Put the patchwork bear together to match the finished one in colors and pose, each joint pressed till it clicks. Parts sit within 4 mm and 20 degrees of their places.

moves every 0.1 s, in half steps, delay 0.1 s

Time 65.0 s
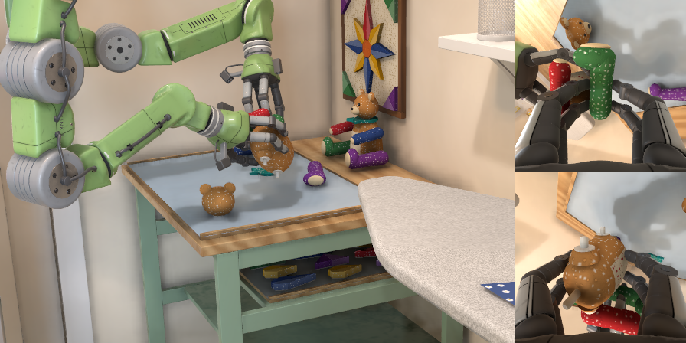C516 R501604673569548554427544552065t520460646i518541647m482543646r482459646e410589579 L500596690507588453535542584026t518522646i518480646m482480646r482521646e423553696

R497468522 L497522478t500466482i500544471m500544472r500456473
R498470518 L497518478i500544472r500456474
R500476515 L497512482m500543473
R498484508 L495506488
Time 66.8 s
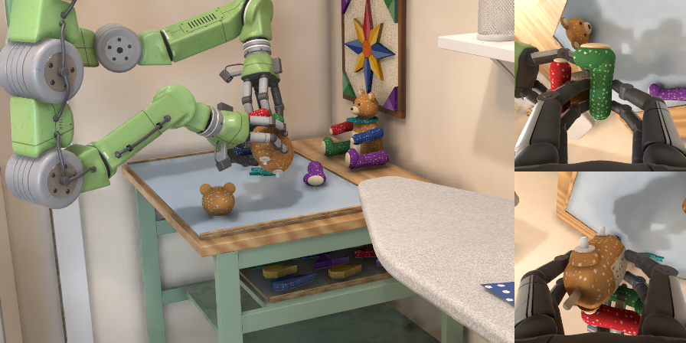C516 R501604673569548555427545552065t520460646i518541647m482543646r482459646e410589579 L500596690507588453535542584026t518522646i518480646m482480646r482521646e423553696

R498470520 L497522478t500466482i500544472m500544472r500456473
R499466523 L496524473m500544473r500457474
R498462525 L496526472
hold
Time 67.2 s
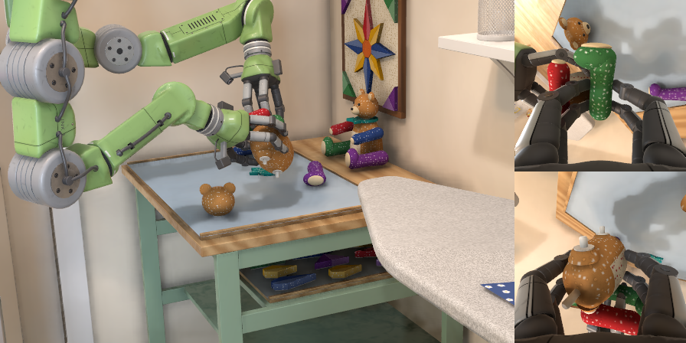C516 R500604673568550554427545552066t520459646i518541647m482542646r482459646e411589580 L500596690508588453536541584026t518522646i518481646m482481645r482521645e423553696

R499466523 L495522475
R498476514 L495512482
R498488506 L495504490
R498496499 L495498494
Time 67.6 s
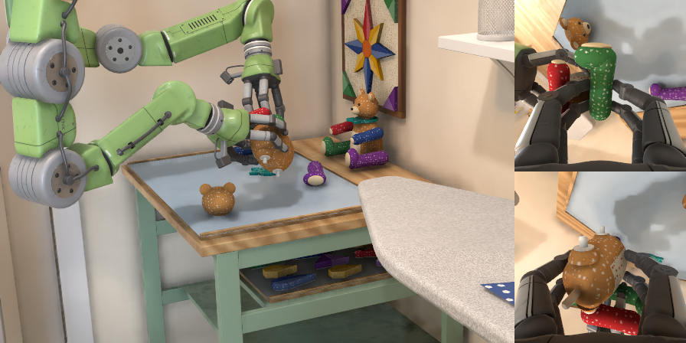C516 R500604673568549554427545552066t520459646i518541647m482542646r482458646e411589580 L500596690507588452536542583026t518522646i518481646m482481645r482521645e423553696

R499502496 L496494499
R499502496 L497494501
hold
hold
